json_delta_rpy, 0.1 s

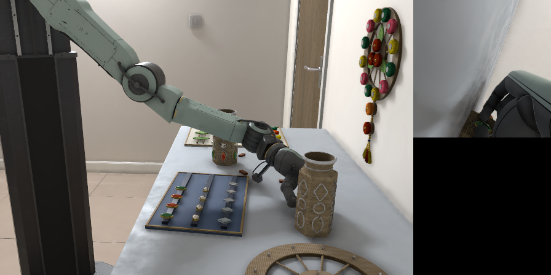R 717 426 27, 74 -57 -35, 59 81 -5, 2, tips 22 41 129, 24 69 131, 8 54 75, -14 51 67. Camera 1261 -188 431, -82 50 -29, 52 85 1

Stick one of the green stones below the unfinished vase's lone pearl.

{"arm": {"grip": 0.00}}
